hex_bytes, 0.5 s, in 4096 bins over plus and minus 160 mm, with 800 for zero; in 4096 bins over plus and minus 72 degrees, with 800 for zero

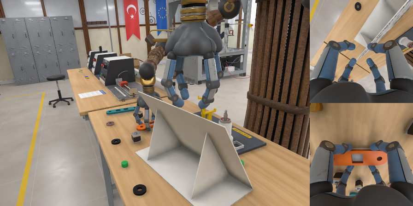R -48 471 1019, 0 100 0, -98 0 21, 82, tips 0 -51 179, 50 -1 179, -1 51 179, -51 0 179. L 88 169 510, 0 100 0, -40 0 91, 58, tips 0 39 179, 39 0 179, 0 -38 179, -39 0 179. Base. Camera 491, -2 33 94, 100 6 0

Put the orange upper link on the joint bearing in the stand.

81A76669C7FF7FC7B0AB080082B7F07C88097E77FC7C67EF8308007EE9F69788397FC7FC84FB47800800800800800800800800800800800800800800800
